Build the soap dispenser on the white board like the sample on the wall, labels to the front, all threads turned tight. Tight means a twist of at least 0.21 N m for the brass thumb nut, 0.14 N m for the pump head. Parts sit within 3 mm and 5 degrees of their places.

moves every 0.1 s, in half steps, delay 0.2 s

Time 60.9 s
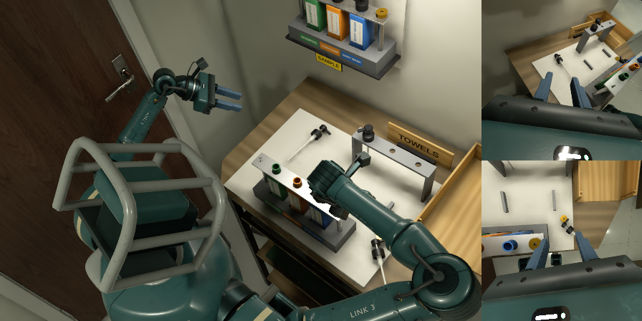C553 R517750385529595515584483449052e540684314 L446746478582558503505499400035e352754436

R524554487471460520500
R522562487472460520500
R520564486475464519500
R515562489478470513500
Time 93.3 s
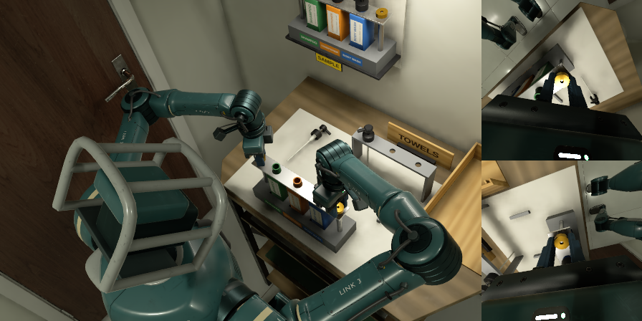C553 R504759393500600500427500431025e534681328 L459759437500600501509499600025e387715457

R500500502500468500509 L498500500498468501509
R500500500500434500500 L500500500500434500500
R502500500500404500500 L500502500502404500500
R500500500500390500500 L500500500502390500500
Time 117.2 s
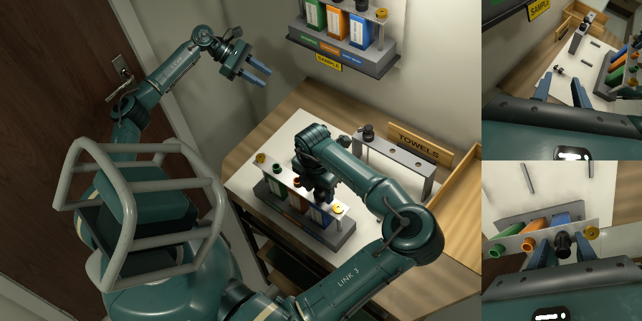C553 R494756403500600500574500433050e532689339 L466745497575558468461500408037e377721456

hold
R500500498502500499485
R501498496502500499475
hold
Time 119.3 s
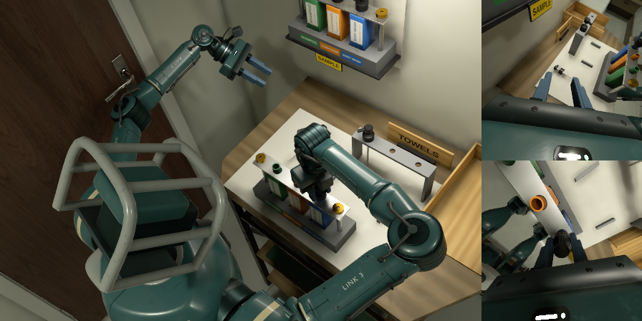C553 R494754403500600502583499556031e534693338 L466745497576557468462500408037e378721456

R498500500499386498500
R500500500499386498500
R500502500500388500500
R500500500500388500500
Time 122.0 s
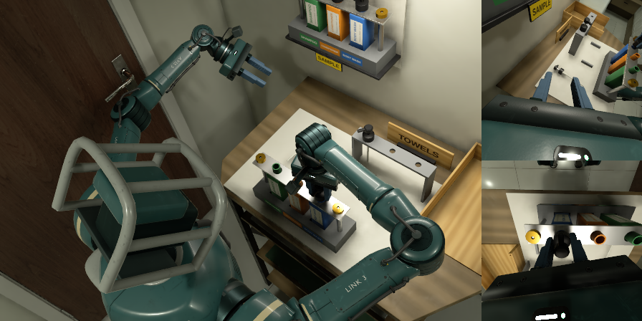C553 R494755403500600501414499551031e535700339 L466745497576557468462500408037e378721456

R500506500500610500500
R500506500500614500500e498488500
R500506500500614500500
R500506500500614500500
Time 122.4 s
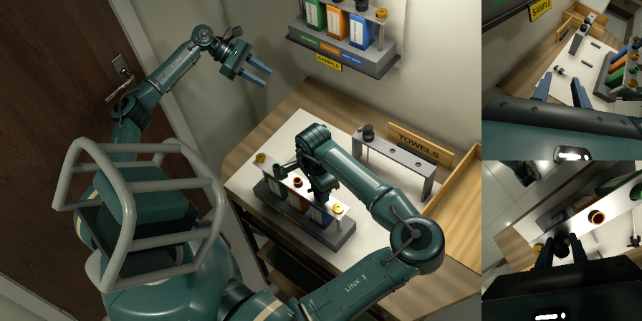C553 R494755403500600501463499593031e535699339 L466745497576557468462500408037e378721456

R502506500500614500500
R502506500500614500500e496484501
R500506500498614500500
R500506500498614500500
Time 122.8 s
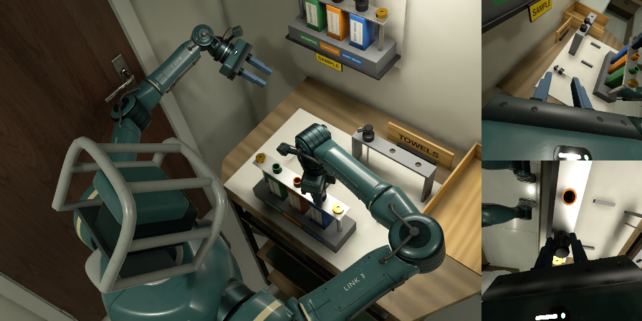C553 R494756403500600501544499590031e534696339 L466745497576557468462500408037e378721456

R500504500500614500500
R502504500500614500500
R502504500500614500500
R500504500500616500500
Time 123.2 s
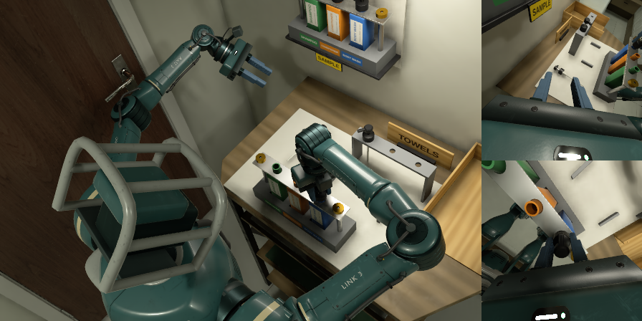C553 R494756403500600501596500527031e534693339 L466745497576557468462500408037e378721456

R500504500500614500500e494480501
R500504500498614500500
R500504500498614500500
R500504500500614500500
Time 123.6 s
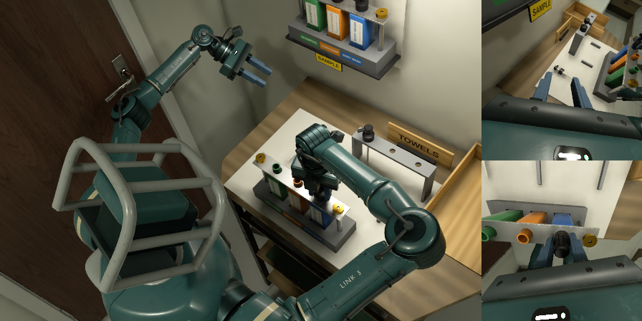C553 R494756403499600501585501447031e533690339 L466745497576557468462500408037e378721456

R500504500500612500500
R500504500500614500500
R500502500500614500500e489476502
R502502500500612500500
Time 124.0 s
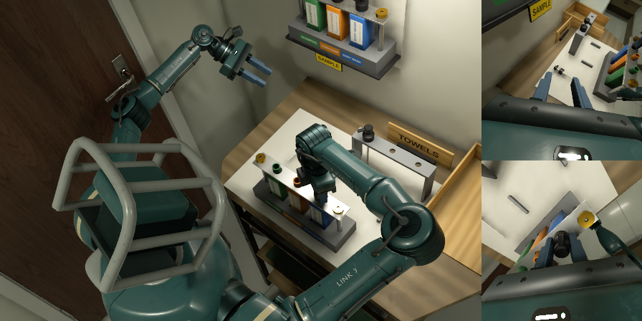C553 R494756403499600500518501402031e532687339 L466745497576557468462500408037e378721456

R502502500500588500500
R500502500500560500500
R500502500500532500500
hold
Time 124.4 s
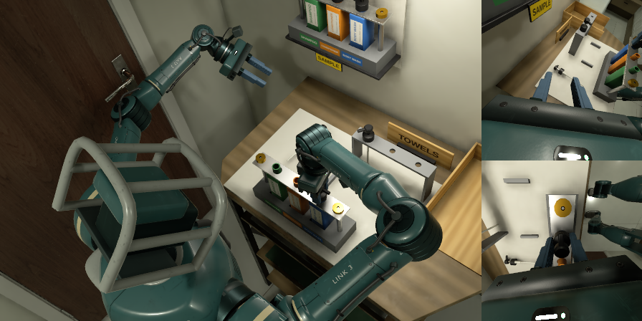C553 R494756403499600500445500416031e530683339 L466745497576557468462500408037e378721456

hold
R500500500500480500537
R500500500500456500500
R502498500500426500500
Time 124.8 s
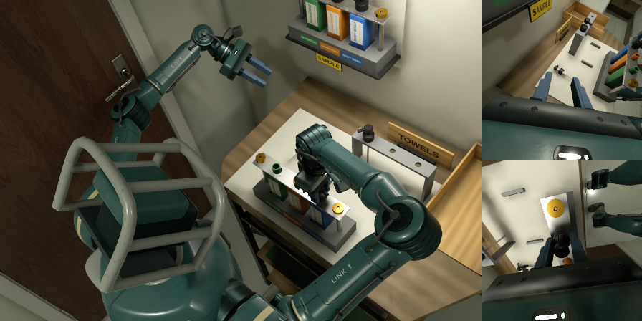C553 R494756403499600500434500425031e530682339 L466745497576557468462500408037e378721456

R500498500500402500500
R500498500502388500500
R500500500502388500500
R500500500500388500500
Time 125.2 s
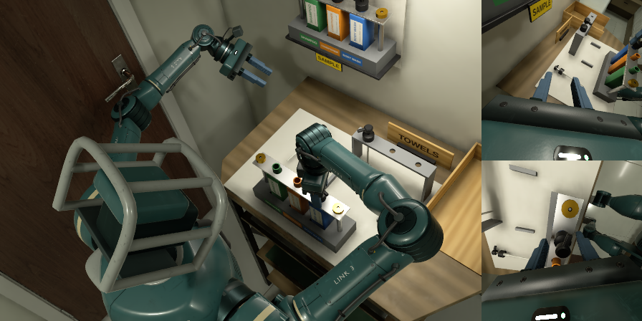C553 R494756403500600500479500402058e531685339 L466745497576557468462500408037e378721456

R498500500500388500500e504512501
R500500500500386500500
R500500500500386500500
R500502500500388502500
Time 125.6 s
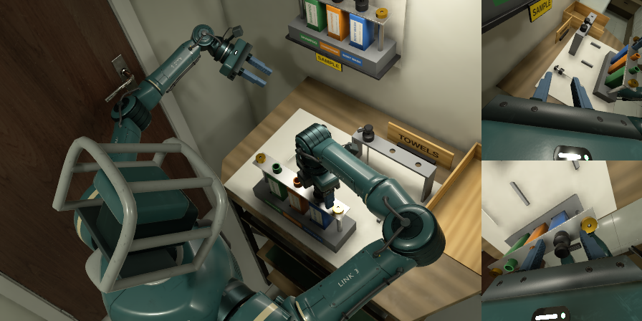C553 R494756403500600500558501418068e532689339 L466745497576557468462500408037e378721456

R500500500500388502500
R500500500502388500500
R500500500502388500500e502508500
R500500500500388500500
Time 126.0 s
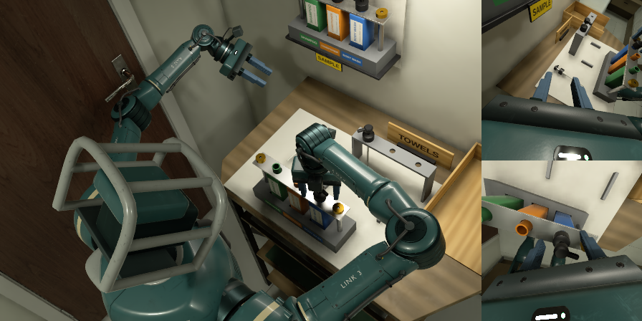C553 R494756403499600500599501489068e533693339 L466745497576557468462500408037e378721456

R500500500500388500500
R500502500500388502500
R500502500500394502460
R500500500502414500460
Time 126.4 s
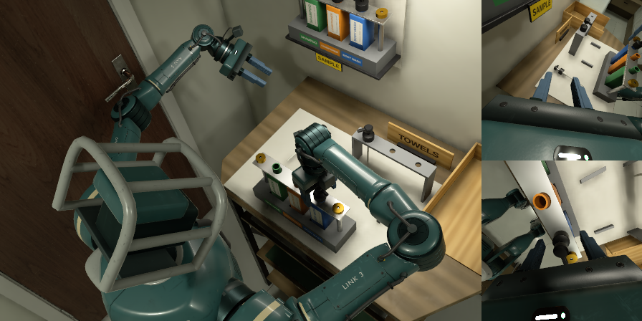C553 R494756403500600500575500566068e534695339 L466745497576557468462500408037e378721456

R500500500502444500460
R500500500500490500467
R500500500498532500500
R500500500498572500500e496484501
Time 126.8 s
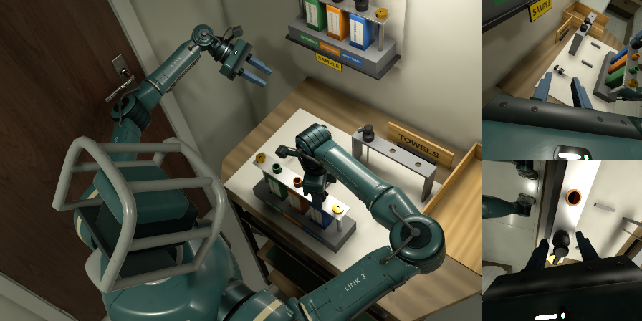C553 R494756403499600501522499598049e535698339 L466745497576557468462500408037e378721456

R500500500500598500500
R500500500500610498500
R500500500500612498491
R500500502500612498500
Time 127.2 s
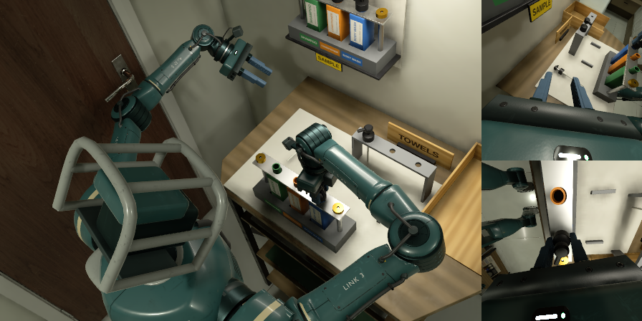C553 R494756403499600500563500578031e534696339 L466745497576557468462500408037e378721456

R500500502500614500500
R501500502500614500500e493480502
R502500500500614498500
R500500500500612498500
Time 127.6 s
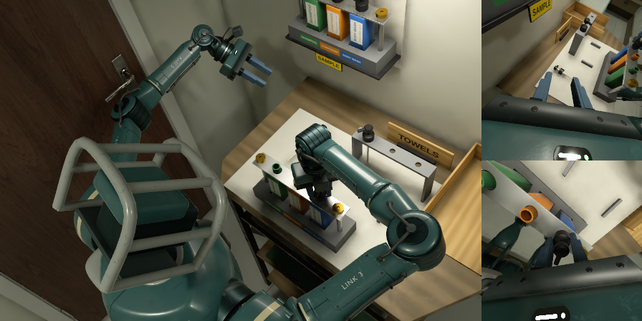C553 R494756403499600500600501506031e534694339 L466745497576557468462500408037e378721456

R502500500499612498500
R502500500498612500500
R502500500500614498500
R502500500499612498500
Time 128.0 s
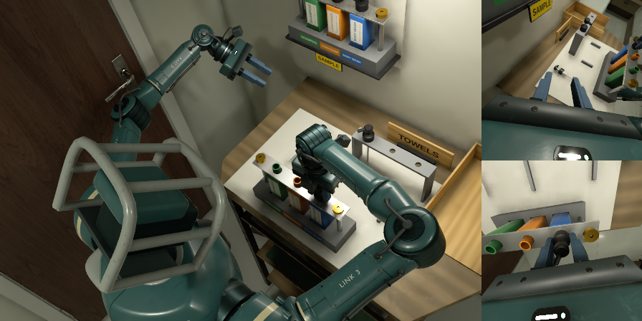C553 R494756403499600500572501430031e533690339 L466745497576557468462500408037e378721456

R502500500498612500500e489474502
R502500500500612500500
R502500500500610498500
R502500499500586498500
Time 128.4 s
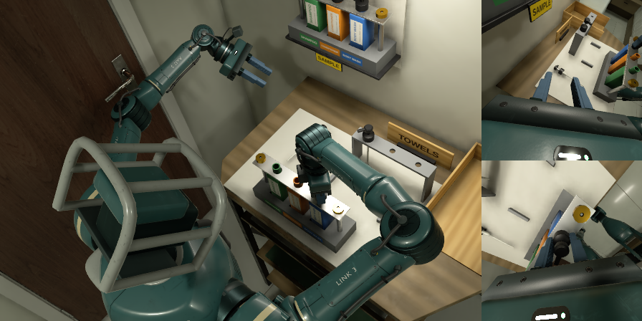C553 R494756403499600500497500400031e531686339 L466745497576557468462500408037e378721456

R502500499500558500500
R502500500500530500500
hold
hold
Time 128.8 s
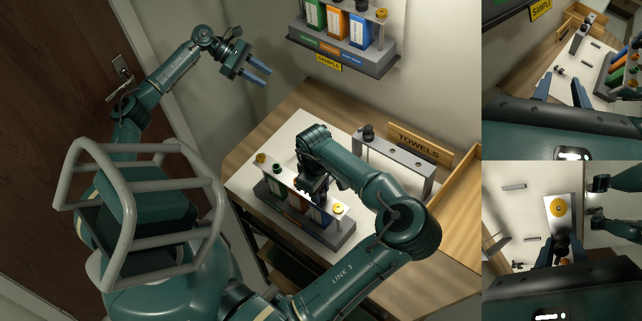C553 R494756403499600500437500422031e530682339 L466745497576557468462500408037e378721456

R502498500500486500537
R502498500500468500500
R500496500500436500500
R499498498500406500500
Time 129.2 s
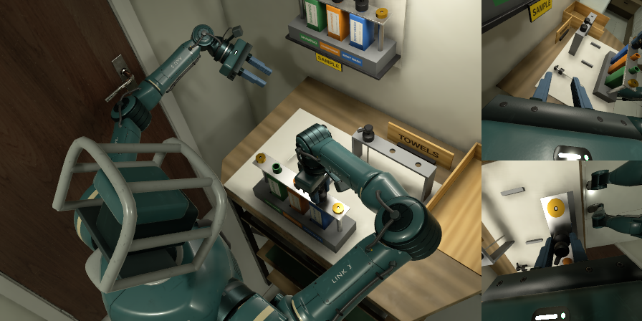C553 R494756403499600500437499423032e530682339 L466745497576557468462500408037e378721456

R500498500502390500500
R500500500502388500500
R500500500500386500500
R498502500500386500500
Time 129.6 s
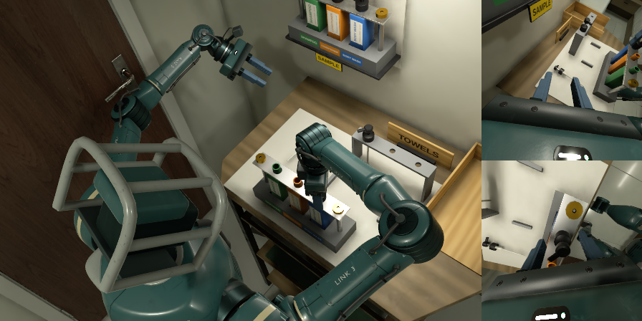C553 R494756403499600500493500400068e531686339 L466745497576557468462500408037e378721456

R500500500500388500500e504512499
R500500500500388500500
R500500500502388500500
R500502500501388502500
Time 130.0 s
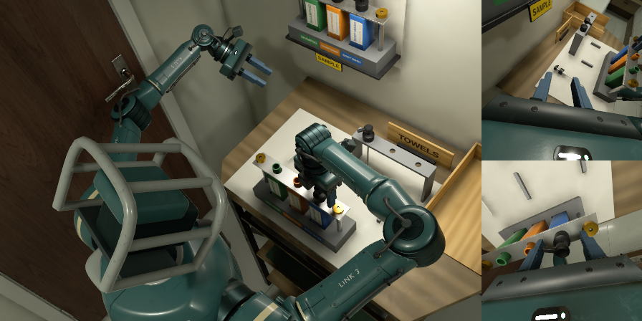C553 R494756403500600500570500428068e533690339 L466745497576557468462500408037e378721456

R500502500500388502500
R500500500500388500500e501508502
R498500500500386500500
R500500500502386500500
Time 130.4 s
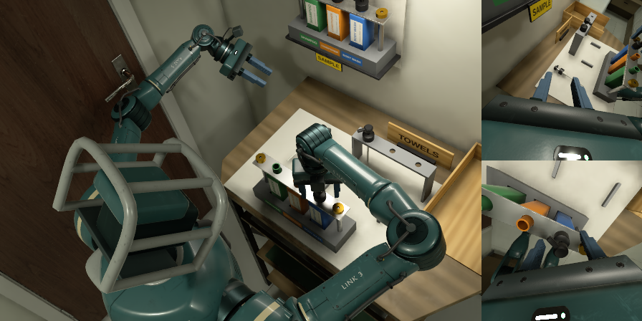C553 R494756403499600500600501503068e534694339 L466745497576557468462500408037e378721456

R500500500502388500500
R500500500500388500500
R500500500500388500500
R500500500500388500500e500504502
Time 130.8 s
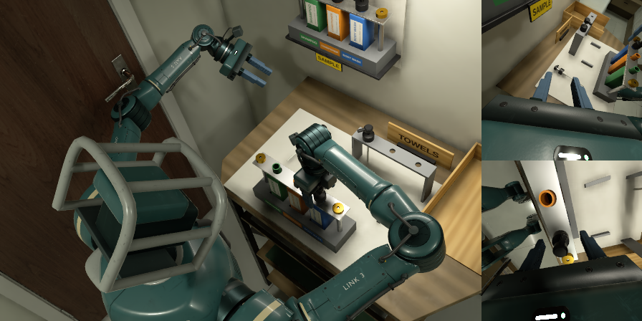C553 R494756403500600501565500576068e534696339 L466745497576557468462500408037e378721456

R500500500500388502500
R500500500500388502500
R500500500500386500500
R500500500502388500500
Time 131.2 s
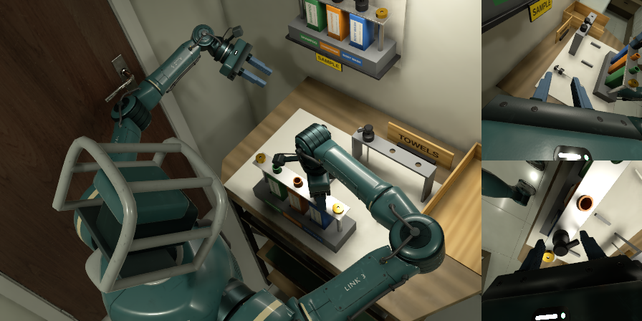C553 R494756403500600500487500599068e535698339 L466745497576557468462500408037e378721456

R498500500500388500500
R500500500500388500500
R500500500500386500500e500504502
R500502500500394500460
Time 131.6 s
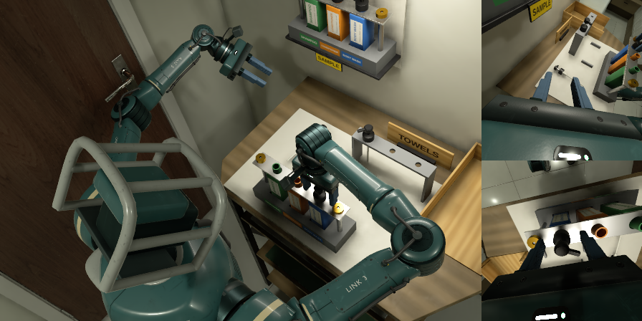C553 R494756403500600500418499557068e535701339 L466745497576557468462500408037e378721456

R500500500500422500460
R500500500500456502462
R500500500500498500500
R500500500500534500500
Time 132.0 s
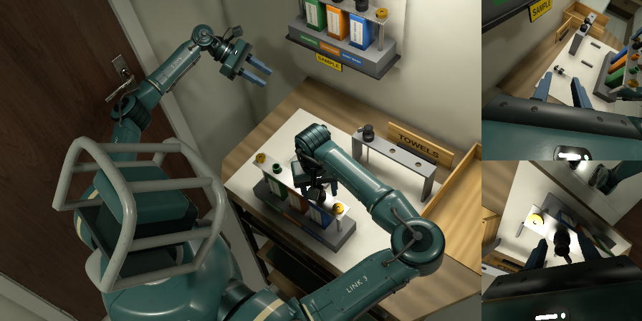C553 R494756403500600500401500487054e535702339 L466745497576557468462500408037e378721456

R500500500500572500500
R500500500500598500500e498486500
R500500500500610500500
R500500500500612500492
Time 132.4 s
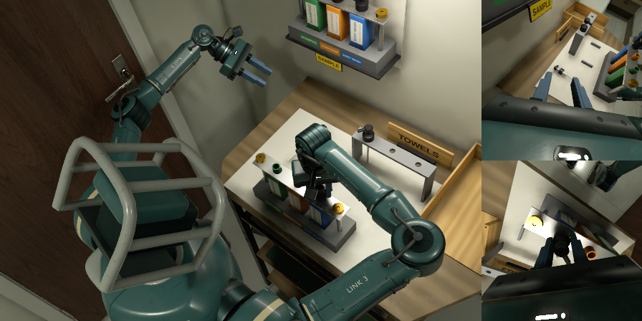C553 R494756403499600500400499508031e535702339 L466745497576557468462500408037e378721456

R500500500500614500500
R500500500500614498500
R500500500499612498500
R500500500500612500500
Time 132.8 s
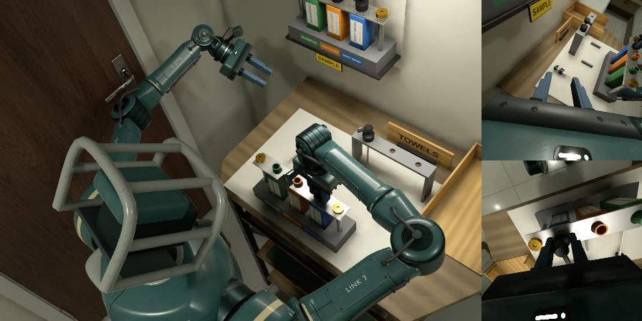C553 R494756403499600500438499579031e535700339 L466745497576557468462500408037e378721456

R502500500500612500500e499484498
R502500500500612500500
R500500502499614498500
R500500500499614498500
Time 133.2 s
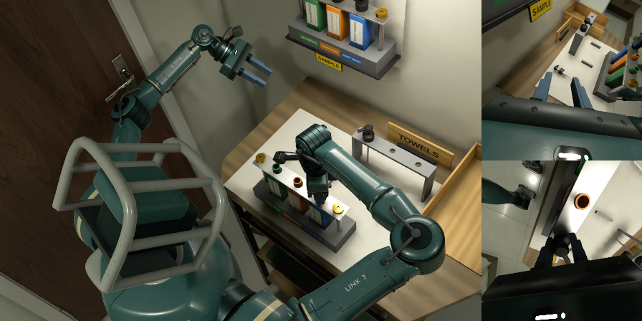C553 R494756403499600500516500599031e535698339 L466745497576557468462500408037e378721456

R500500500500612498500
R502500500500612498500e496482499
R502500500500612500500
R502500500500612498500
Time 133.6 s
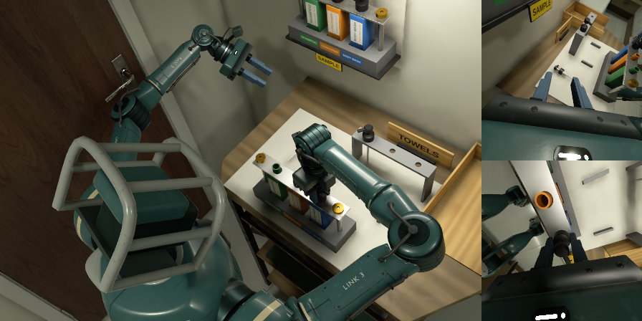C553 R494756403499600500584500554031e534696339 L466745497576557468462500408037e378721456

R500500500500612498500
R500500500500614498500
R502500500500614498500
R502500500499608498500e494480501
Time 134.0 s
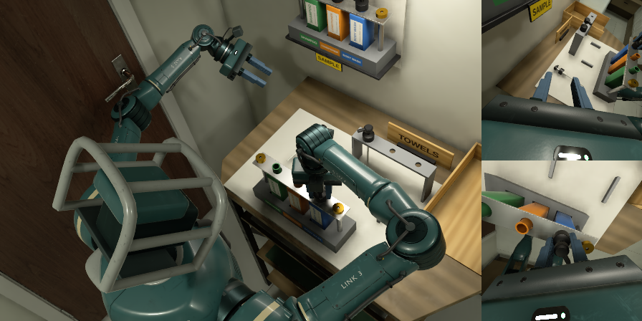C553 R494756403499600500597501474031e533693339 L466745497576557468462500408037e378721456

R502500500498584500500
R502500500500560500500
R502500500500532498500
hold
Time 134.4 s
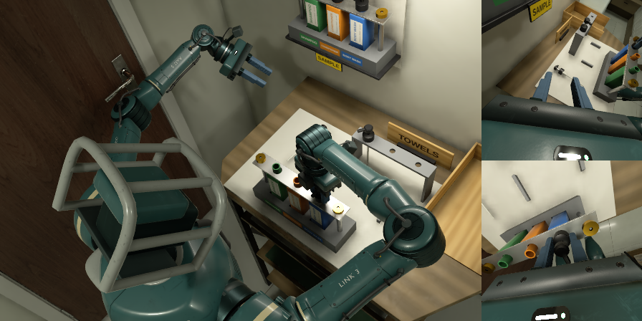C553 R494756403499600500554501416031e533689339 L466745497576557468462500408037e378721456

R500500500500504500500
hold
R500500500500502500517
hold
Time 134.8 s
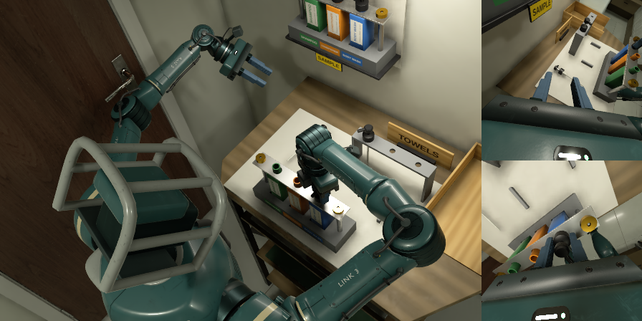C553 R494756403500600501542501409031e532689339 L466745497576557468462500408037e378721456

hold
hold
hold
hold
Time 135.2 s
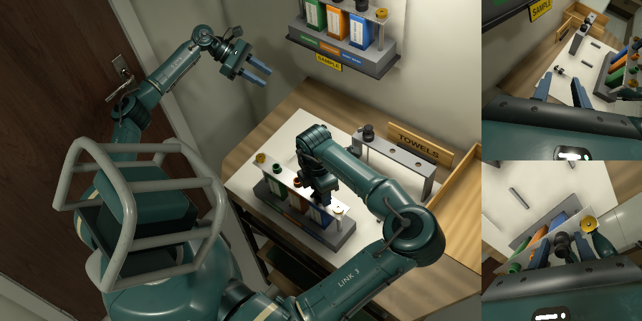C553 R494756403500600501541501409048e532689339 L466745497576557468462500408037e378721456

R498486500
R498468500500502500500
R501444504501502496500
R507430514505502489500
R517432533510500478500
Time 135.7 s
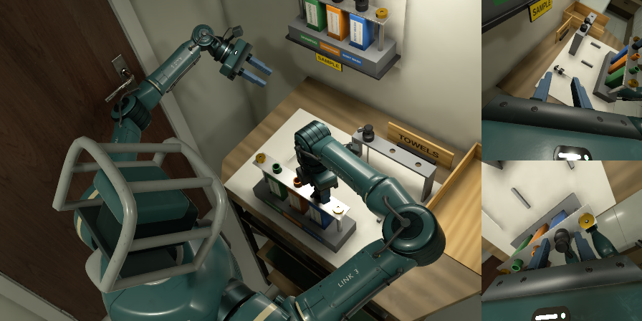C553 R494752403500600501540501409048e532687338 L466745497576557468462500408037e378721456

R528450552514500468500
R542476574521498458500
R553498587524498452500
R555512596525496448500e452490554
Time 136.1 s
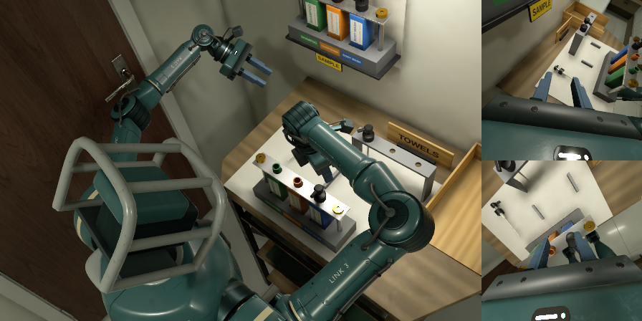C553 R499739411519598509540501409048e527679341 L466745497576557468462500408037e378721456

R557518596525496448500e449498558
R556520590525496448500
R554524581524496450500
R550530566521496458500
